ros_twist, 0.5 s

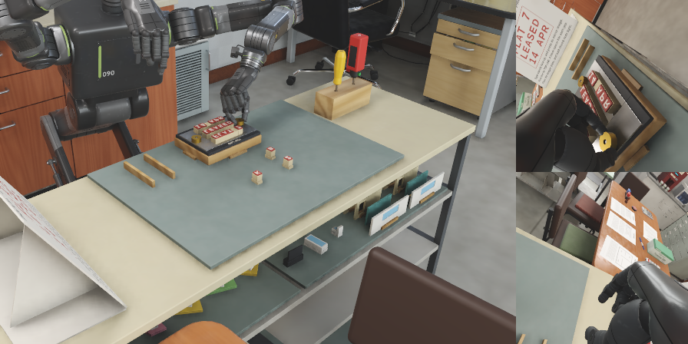R 609 -102 323, 0 0 -100, 100 0 0, 21, tips 15 22 124, 15 72 126, 6 43 74, -10 40 66, -22 39 60. L 469 196 64, 33 4 -94, -11 99 0, 9, tips 16 -30 124, 15 -63 125, 7 -44 63, -10 -42 56, -21 -41 51. Base. Camera 1717 -581 793, -71 48 -52, 54 84 4

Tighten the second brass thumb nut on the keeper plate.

right_twist: {linear: {x: 0.000, y: 0.000, z: 0.000}, angular: {x: 0.00, y: 0.00, z: 0.00}}
right_gripper: {position: 0.022}
right_thumb: {thumb_x: 0.000, thumb_y: 0.000, thumb_z: 0.000}
right_index: {index_x: 0.000, index_y: 0.000, index_z: 0.000}
right_middle: {middle_x: 0.000, middle_y: 0.000, middle_z: 0.000}
right_ring: {ring_x: 0.000, ring_y: 0.000, ring_z: 0.000}
right_little: {little_x: 0.000, little_y: 0.000, little_z: 0.000}
left_twist: {linear: {x: -0.001, y: 0.004, z: -0.001}, angular: {x: 0.01, y: 0.00, z: -1.85}}
left_gripper: {position: 0.000}
left_thumb: {thumb_x: 0.000, thumb_y: 0.000, thumb_z: 0.000}
left_index: {index_x: 0.000, index_y: 0.000, index_z: 0.000}
left_middle: {middle_x: 0.000, middle_y: 0.000, middle_z: 0.000}
left_ring: {ring_x: 0.000, ring_y: 0.000, ring_z: 0.000}
left_little: {little_x: 0.000, little_y: 0.000, little_z: 0.000}
cmd_vel: {linear: {x: 0.000, y: 0.000}, angular: {z: 0.000}}
